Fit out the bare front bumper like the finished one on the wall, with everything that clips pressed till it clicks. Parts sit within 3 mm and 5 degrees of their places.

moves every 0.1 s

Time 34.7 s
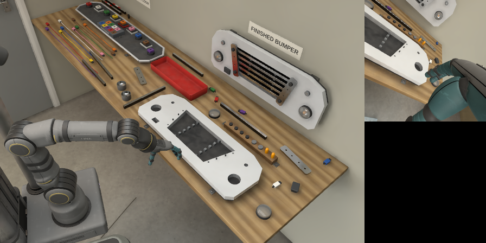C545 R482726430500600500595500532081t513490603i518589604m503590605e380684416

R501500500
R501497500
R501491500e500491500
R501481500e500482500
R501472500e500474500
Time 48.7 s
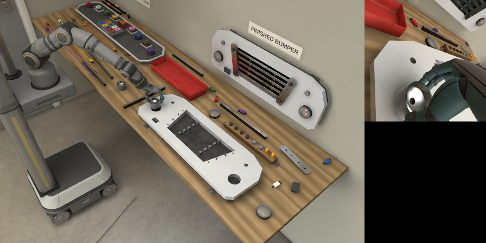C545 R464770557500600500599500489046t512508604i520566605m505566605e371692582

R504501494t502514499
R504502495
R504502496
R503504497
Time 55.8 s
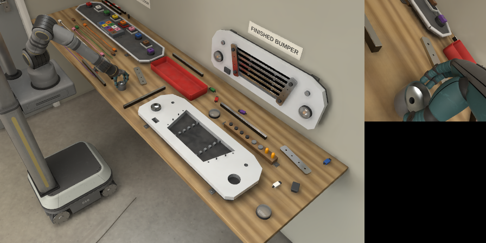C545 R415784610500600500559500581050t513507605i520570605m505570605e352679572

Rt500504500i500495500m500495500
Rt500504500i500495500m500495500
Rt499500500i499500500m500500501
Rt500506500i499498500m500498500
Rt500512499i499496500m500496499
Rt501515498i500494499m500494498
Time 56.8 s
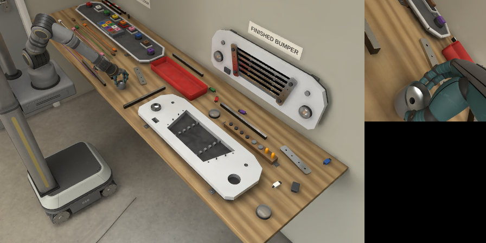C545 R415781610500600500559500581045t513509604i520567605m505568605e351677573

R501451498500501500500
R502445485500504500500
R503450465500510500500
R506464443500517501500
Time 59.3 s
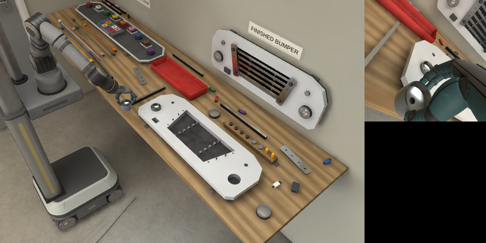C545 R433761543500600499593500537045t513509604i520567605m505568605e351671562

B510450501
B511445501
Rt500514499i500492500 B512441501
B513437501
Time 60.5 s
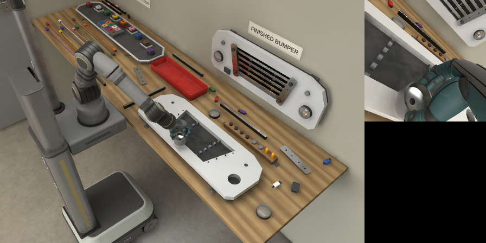C545 R498761488500600500592500538045t513509604i521566606m506567605e414671507

B514430501
B514433502
B513436502
B512440501
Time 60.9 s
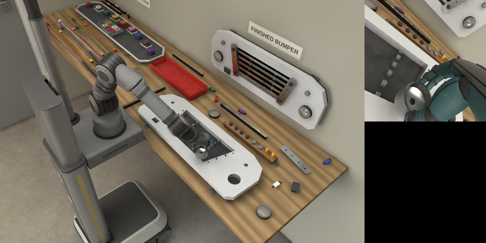C545 R520761469500600500592500539045t513509604i521566606m506567605e436671488

B511444501
B511449501
B510455501
Rt502515499i499493499m499492499 B508461501
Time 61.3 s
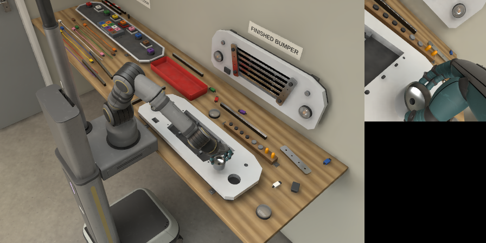C545 R537762456500600500592500539045t513509604i521566606m506567605e453671473

B506466501
B505472501
B505479501
B503486500
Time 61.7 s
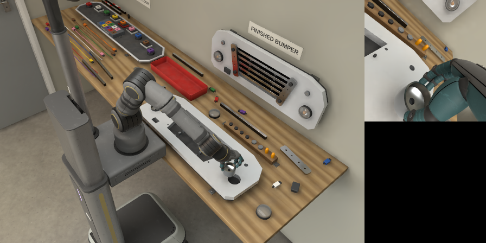C545 R545762448500600500592500539045t514508605i520566606m505567605e463671465

B502493500
hold
hold
hold
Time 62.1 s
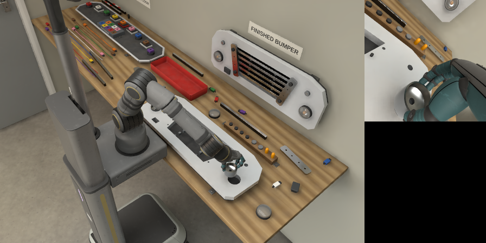C545 R546761448500600500592500539045t514508605i520566606m505567605e464671464

hold
R502501500t500516498m500493498
R506508499
R511516497
R514521496
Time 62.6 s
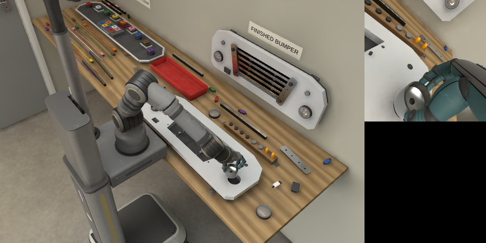C545 R547763448500600500592500539045t513509605i520566606m505567605e466673462

R514521496
R510515498
hold
hold
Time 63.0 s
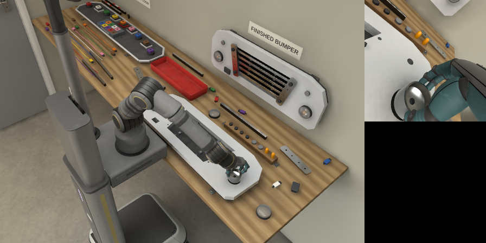C545 R551769447500600500592500539045t513509605i520566606m505567605e470676459

hold
hold
R501501501
R501502501
R501504501
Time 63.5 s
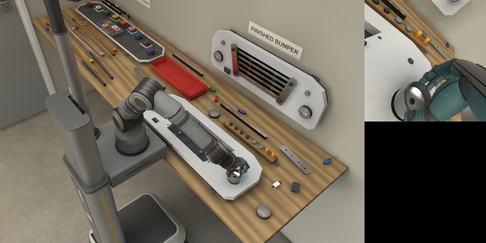C545 R551770447500600500592500539045t513509605i520566606m505567605e470676458

R500505501
R500506501t499515498
R500506501
R500506500
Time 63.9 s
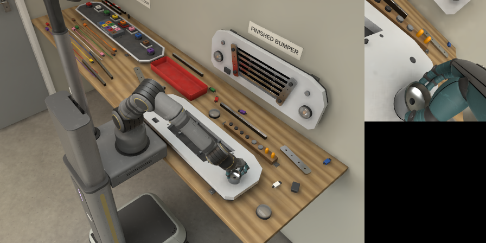C545 R551772447500600500592500539045t512509605i520566606m505567605e470677457

R500506500
R501506500
R501506500
R501506500
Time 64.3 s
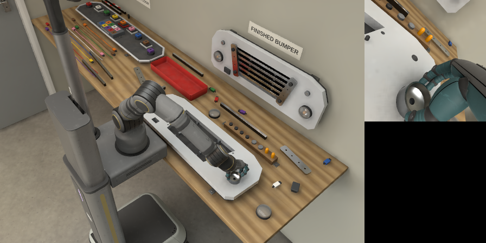C545 R551774447500600500592500539045t512509605i520566606m505567605e471678456

R501507500
R500507500
R500507500
R500505500
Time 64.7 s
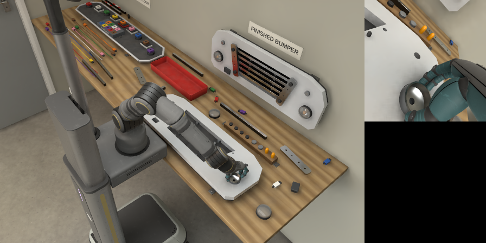C545 R551776447500600500592500539045t512509605i520566606m505567605e472679455

Rt502515499
hold
R501501500
hold
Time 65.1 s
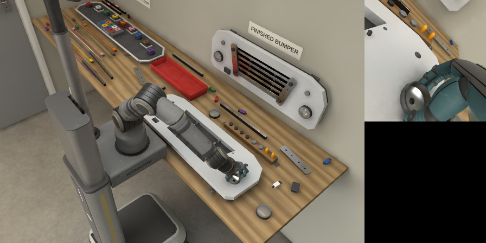C545 R551776447500600500592500539047t513508605i521567606m505567605e472679455

hold
Rt500508500i500496500m500497500
R501500500t499500500i500500501m500500501
Rt500499500i500501500m500501500
Rt500499500i500502500m500502500
Rt500498500i500502499m500502499
R500498501t500498500i500503500m500503500
R500489501t500495500i500507500m500506500
R503479503t500502500i499497500m500497500
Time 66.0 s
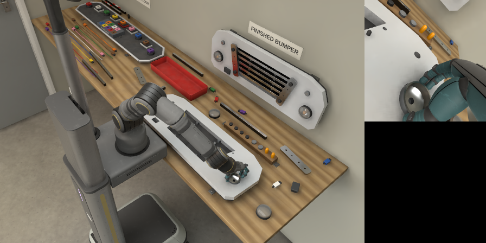C545 R551776446500600500592500539054t513504605i521571606m505571605e472679455

R516474512500497500500t500509500i499490500m500490500
R532475524500494500500i499491500m500488500
R549483536500491500500t499510500m500495500
R560490545500489500500t499502500i500497500
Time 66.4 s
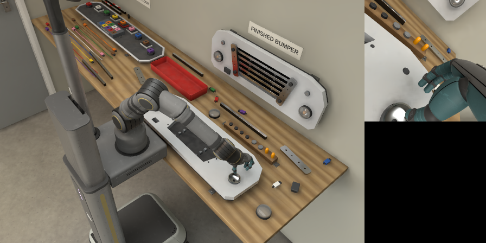C545 R559768452500600500590500544037t513512605i520563606m505562605e475678460

R566496549500488500500t500503499i500494499m500498499
R567498550500488500500t500501500i500497500m500497500
R564499548500489500500t500505500
R558499544500490499500t500503500i500499500m500499500
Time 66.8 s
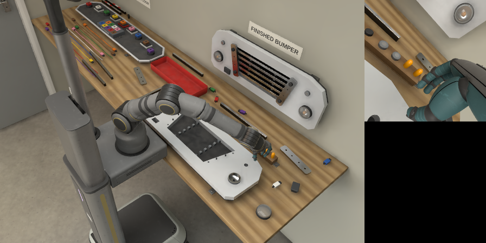C545 R581767468499600500583501556032t513515605i520560606m505560605e490689464

R546499536500492499500t500509499i500496499m500497499
R533499526500494499500t500501500i500500499m500499500
R519499515t500501500m501500500
R509500507
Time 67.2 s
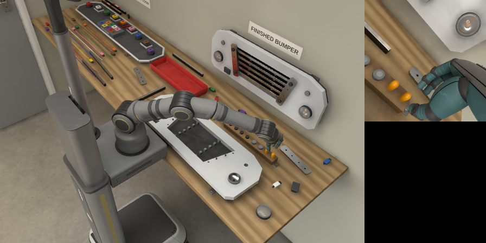C545 R593766477500600500578501562026t513520604i520558605m505559605e500700469

Rm500501500
hold
hold
hold
R505507503
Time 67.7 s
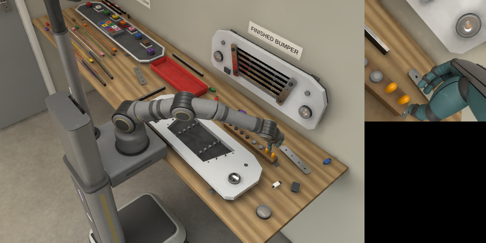C545 R594767478500600500578500562027t513519605i520559605m505559605e500700469

R509515505
R511525506
R510531505
R506530504
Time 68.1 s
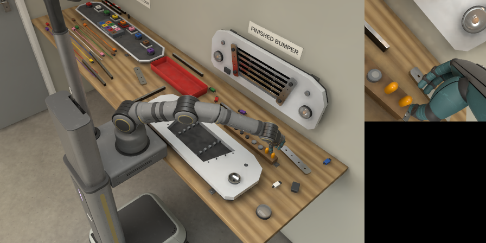C545 R597773479500600500578500562027t513519605i520559605m505559605e503707470

R503526502
R501517501
hold
hold
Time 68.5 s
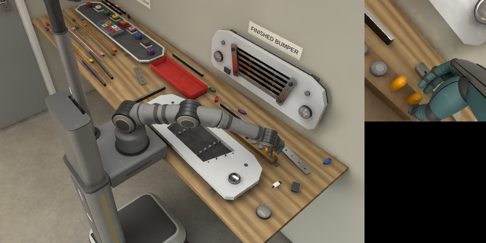C545 R598780480500600500578500562027t513519605i520559605m505559605e505711470

hold
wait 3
R499499500
hold
hold
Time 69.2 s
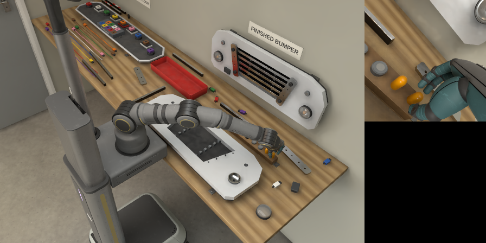C545 R598780480500600500578500562027t513519605i520559605m505559605e505710470

hold
Rt500503500i500499500m500498500
Rt500505500i500497500m500496500
Rt500505500m500496500
Rt500505500i500497500m500496500
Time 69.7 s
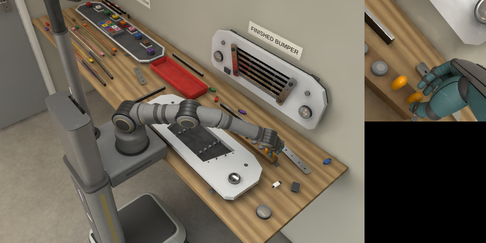C545 R598780480500600500578500562020t513524605i520557605m505556605e505710470

Rt500504500i500497500m500496500
Rt500504500i500497500m500496500
Rt500504500i500497500m500496500
Rt500504500i500497500m500496500
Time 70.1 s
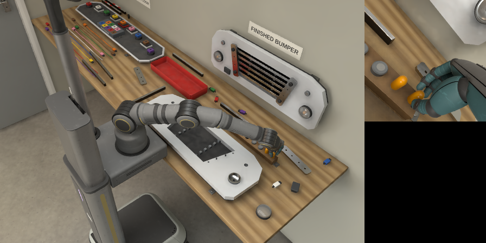C545 R598780480500600500578500562012t513528605i520554605m505551605e505710470

Rt500504500i500497500m500496500
Rt499500500i500496500m500495500
Rt500502499i500501500m501500500
Rt500506498i500499500m500499499
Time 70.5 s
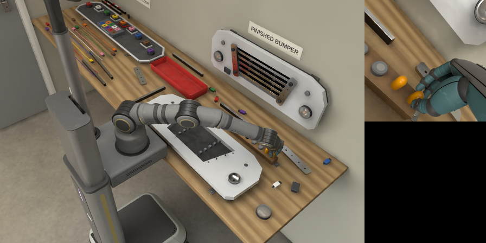C545 R598780480500600500578500562010t513528605i520552605m506549606e505710470

Rt501512496i500498499m500498498
hold
R500498501t501507498
R500488501i499496499
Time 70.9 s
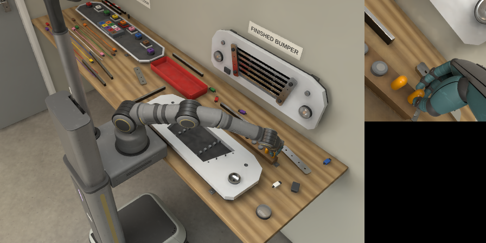C545 R598780480500600500578500562008t513531604i520553605m505549605e505710470

R499475500m500497499
R493457495500501500500i499495499
R484447488500502500500
R466454475500505500500t501507498
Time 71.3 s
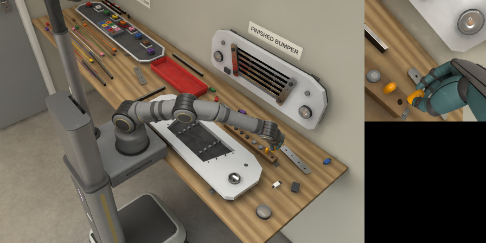C545 R595767478500600500579500561008t513531604i520553605m505549605e502703470

R447471462501508500500m500497499
R434488453501511500500t501509497i499495498m500496498
R428496449500512501500
R426500448500512501500t501510497i499494498
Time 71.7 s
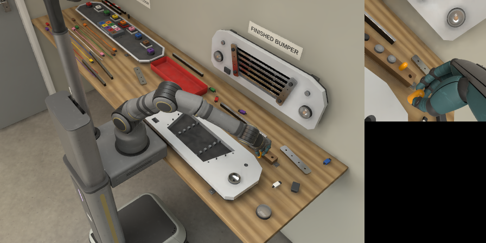C545 R574762463501600500586499552007t513531604i520553605m506549605e486685464

R427502449500511501500
R434508453500510501500
R445516461500509501500
R464523475
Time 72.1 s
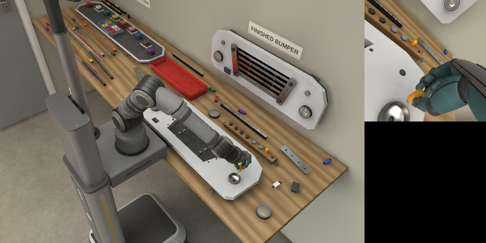C545 R553765448501600500591499542007t513531604i520553605m506549605e471676461

R481526487
R493520496
R499512499
hold
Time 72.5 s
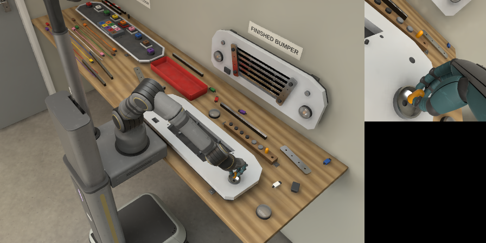C545 R550771446500600501591500540007t513531604i520553605m506549605e470677458

hold
hold
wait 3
R501501500
R501504500
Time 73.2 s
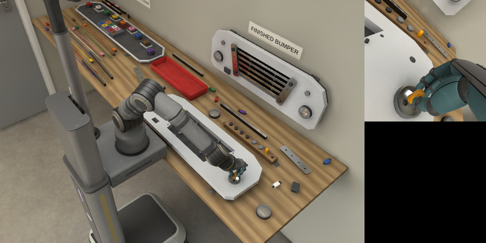C545 R550771446500600500591500540007t513531604i520553605m506549605e470677457

R501506500
R500507500
R500506500
R500506500
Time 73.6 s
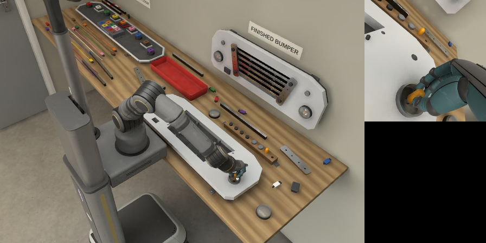C545 R550773446500600500592500540007t513531604i520553605m506549605e471678456

R500506500
R501506500
R500505500
R500504499
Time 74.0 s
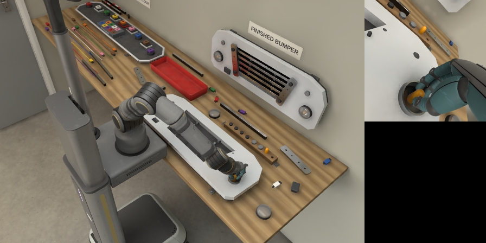C545 R550775446500600500591500540007t513531604i520553605m506549605e472679455

R499503499
hold
hold
hold
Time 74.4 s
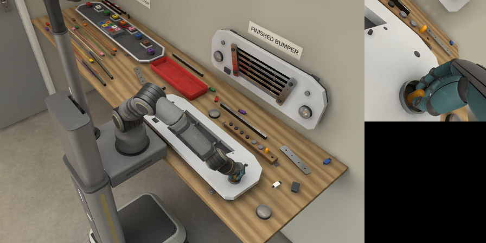C545 R550776445500600500591500540007t513531604i520553605m506549605e472679455

hold
Rt501507498i499495499m499497499
Rt500502500i500498500m500499500
R500499501t500499500i500501500m500501500
R501498501
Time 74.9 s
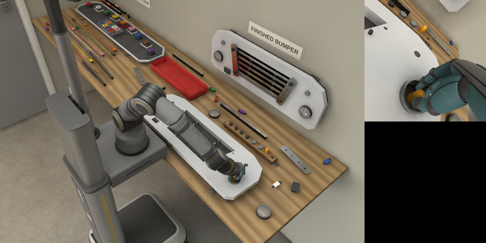C545 R550776445500600500592500540009t513530605i521553605m505549605e472679455

R501491501m500501500
R502484501t500499500i500502500m500502500
R507482504t500495500i500505500m500506500
R512486507t500487500i500512500m500513500
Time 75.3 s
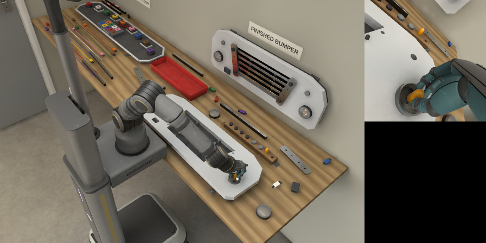C545 R551772446500600500591500540013t513528605i521556605m505551605e471678457

R516493509t500489500i500509500m500510500
R516498509i499504500
R512502507i499498500
R507504504
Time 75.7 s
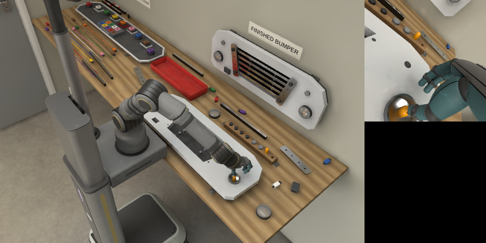C545 R555770448500600500591500540032t513518605i520563605m506561605e473678458

R503506502
R501506501
R501507501
R501508501
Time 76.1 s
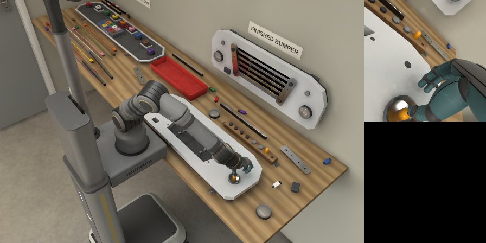C545 R556772449500600500592500540031t513517604i520561605m506561605e474679458

R501510501
R500512500t499499500
R500512500
hold
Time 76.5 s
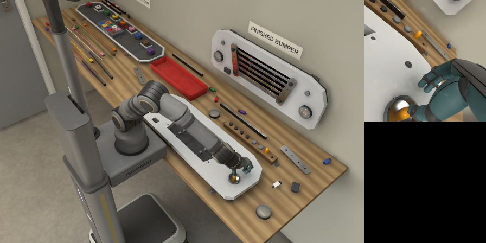C545 R556772449500600500592500540030t514519604i520561605m506561605e475679458

hold
R501512500t498497502
R501513500t498496502
R501514500
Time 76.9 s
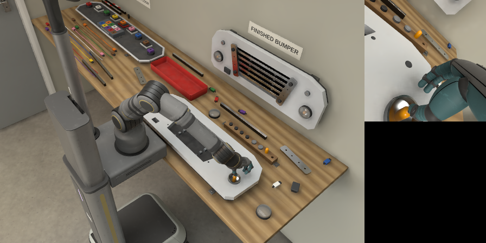C545 R556772449499600500592501540030t514519604i520561605m506561605e475679458

R500515500
Rt497495502
hold
hold
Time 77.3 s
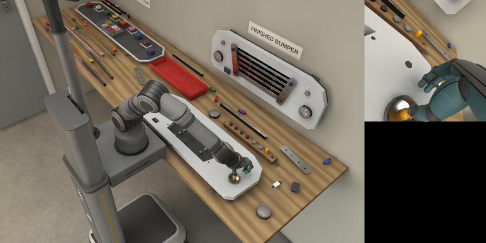C545 R556772449499600499592501540030t513518604i520561605m506561605e475679458

Rt498495501
hold
Rt498494501
R500510499
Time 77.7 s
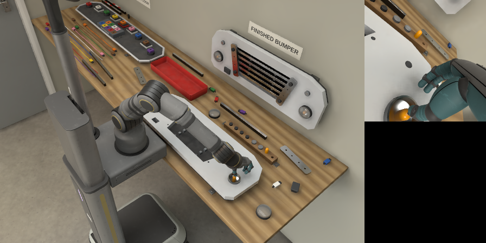C545 R556772449499600499592501540031t512518605i520561605m506561605e475679458

R500500499
R505492490501502499500t498488500i500506500m500506500
R513485475501505498500t499481499i500511500m500511500
R523483457500510498500t500481498i500516500m500516500
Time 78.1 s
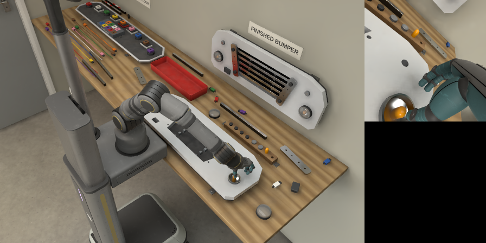C545 R557770446499600500592501538045t511509605i520566605m506566605e475679458

R530488443500513499500t502485499i500518500m500518500
R534495436500514500500t502492500
R533499437500514500500
R528500446499512500500
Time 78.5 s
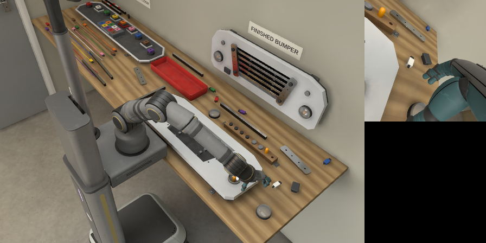C545 R567767427499600501597500525076t513494604i520583605m506583605e482688453

R522500459499510499500t500501500
R515500473499507499500
hold
hold
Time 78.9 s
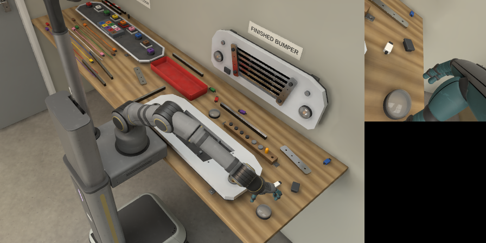C545 R573767416500600500599500515076t513495604i520584605m506584605e487695450

hold
hold
R503508501
R505518501
